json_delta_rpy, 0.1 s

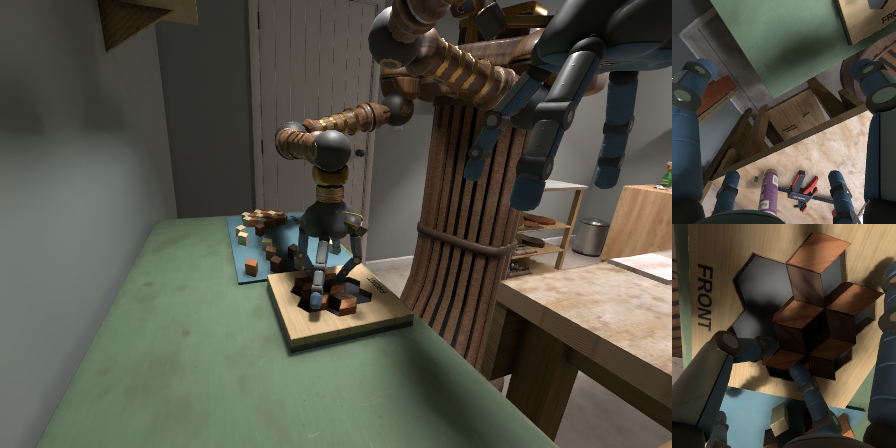R 639 113 49, -1 1 -100, 71 -71 -1, 29, tips 0 -25 179, 137 0 165, 0 24 179, -137 0 165. L 633 529 334, 0 0 -100, 0 -100 0, 195, tips 0 110 179, 110 0 179, 0 -110 179, -110 0 179. Base. Camera 1018 635 377, -58 -76 -30, -80 59 4

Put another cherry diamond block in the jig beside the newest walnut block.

{"right": {"grip": 0.17}}
